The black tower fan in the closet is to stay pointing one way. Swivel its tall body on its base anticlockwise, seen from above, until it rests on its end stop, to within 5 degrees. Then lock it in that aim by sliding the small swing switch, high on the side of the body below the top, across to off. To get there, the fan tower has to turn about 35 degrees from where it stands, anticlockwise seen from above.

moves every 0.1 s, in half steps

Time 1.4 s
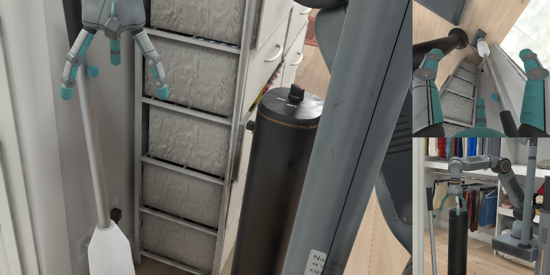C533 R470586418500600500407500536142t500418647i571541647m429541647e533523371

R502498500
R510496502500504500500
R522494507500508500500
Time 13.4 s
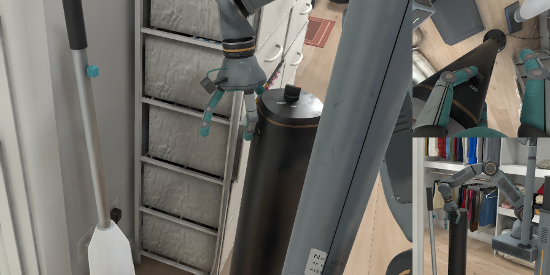C533 R528623445518596480474524593109t500484648i571541646m425549643e550529394

R488494494t500489499m501496501
R486492497t500466497m504493503
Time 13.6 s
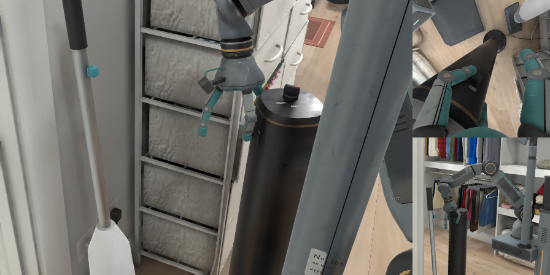C533 R527622445518596480474524594113t500478648i571541646m425549643e549529394

R482476503504502502500t500449497m505492504
R479450513506502504500t500446498m506490505
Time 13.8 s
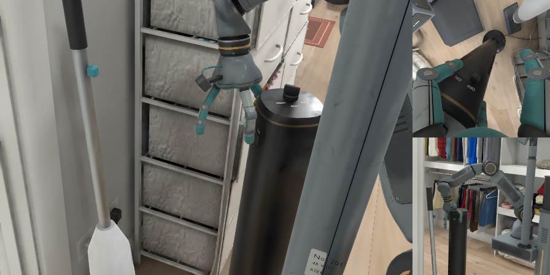C533 R525621446517597481474523594133t500444647i571541646m427546645e549529394

R477416517508502506500t500466500m506490505
R481386515510502508500t500485500m504491503
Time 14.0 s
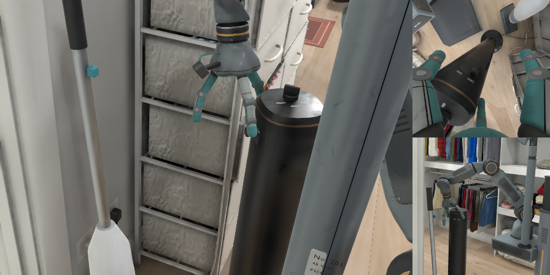C533 R523614447516597483474521594142t500420647i571541646m431539648e549528393

R488368505512502510500t500495500m500499500
R494360496513500513500t500498500m498502499
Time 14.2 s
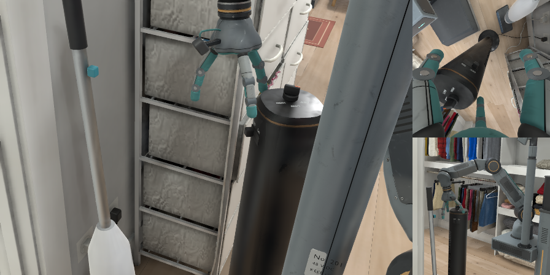C533 R522603448512598486474517595142t500419647i571541646m431537648e551525390

R500368488514500511500m497504498
R501388484510500508500
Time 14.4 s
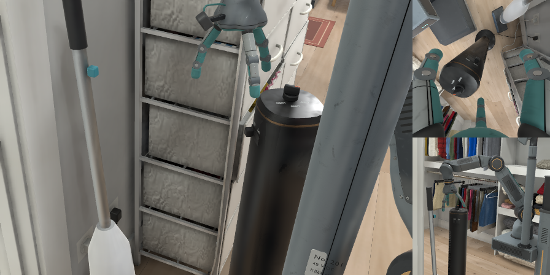C533 R522592447509599490474512596142t500418647i571541646m429540647e553521385

R503420484506500506500
R502454490m500501500
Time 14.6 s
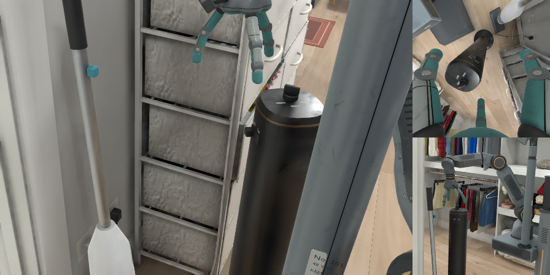C533 R522585446507599492473510596142t500418647i571541646m429541646e555519382

R502480494502500502500
hold
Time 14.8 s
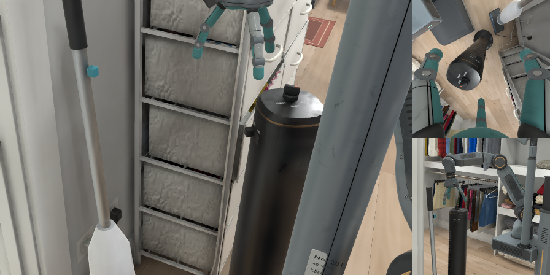C533 R522584446507599492473509596142t500418647i571541646m429541647e555519381

hold
hold
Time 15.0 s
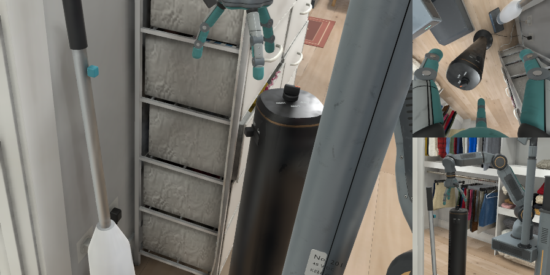C533 R522584446507599493473509596142t500418647i571541646m429541647e555518381

hold
hold
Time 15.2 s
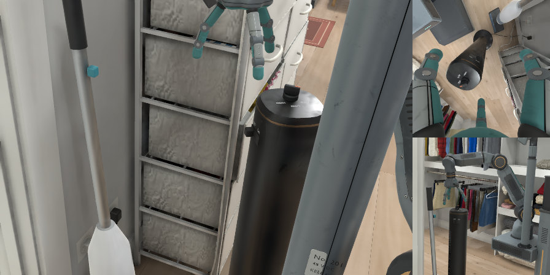C533 R522584446507599493473509596142t500418647i571541646m429541647e555518381

hold
hold
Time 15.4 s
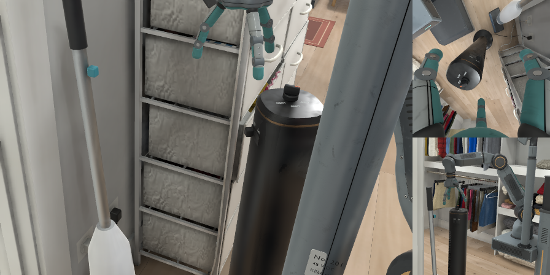C533 R522584446507599493473509596142t500418647i571541646m429541647e555518381

hold
hold
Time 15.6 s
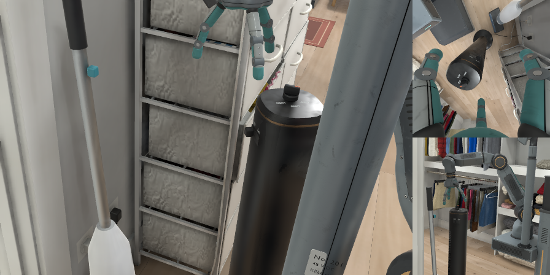C533 R522584446507599493473509596142t500418647i571541646m429541647e555518381

done
